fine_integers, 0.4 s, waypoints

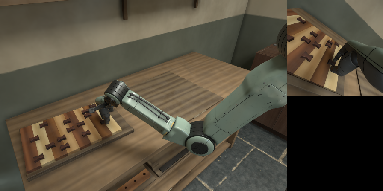R 672 187 68, 7 -2 -100, 95 -30 7, 8, tips 19 37 149, 21 76 150, 8 52 89, -13 48 80. Base. Camera 89 557 649, 56 -61 -56, -74 -67 0
67169,18718,6840,24906,18208,701,788,1929,3704,14856,2068,7563,15031,798,5241,8938,-1320,4839,7973,0,0,0

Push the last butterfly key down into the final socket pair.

66508,18869,6229,24915,18218,655,814,1942,3666,14859,2044,7494,15024,789,5243,8958,-1318,4839,7985,-12,1,3
